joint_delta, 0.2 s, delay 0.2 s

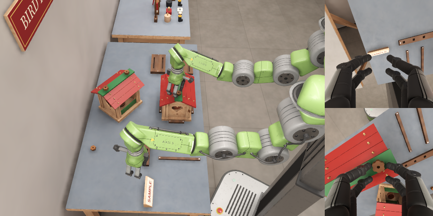R joints -18 36 23 48 129 135 55, 618 -22 229, 0 0 -100, -4 100 0, 32, tips 19 -24 146, 18 24 146, -18 24 147, -18 -24 146. L joints 30 11 70 22 46 -129 120, 527 452 251, 0 0 -100, 24 -97 0, 34, tips 18 25 146, 18 -25 147, -18 -25 147, -18 25 147. Torso joints 838. Base. Camera 199 816 1254, 32 -54 -78, -85 -53 1

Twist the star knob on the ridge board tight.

R484469573445514476001499t500499500i500500500m500500500r500500500 L500500500500500500500501i500500500m500500500r500500500 B500500500
